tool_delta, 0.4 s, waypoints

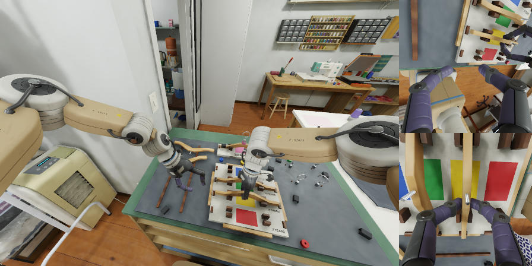R 190 568 291, 0 100 -5, -20 -5 -98, 5, tips 0 -11 145, 0 11 146. L -13 486 278, 51 85 -10, 86 -50 14, 41, tips 0 29 146, 0 -29 147. Base. Head 11 38. Camera 650, 0 63 78, 100 0 0

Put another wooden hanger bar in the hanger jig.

R500499507500500500495t500516491i500475485 L500500500500500500499i500500500 B500500500
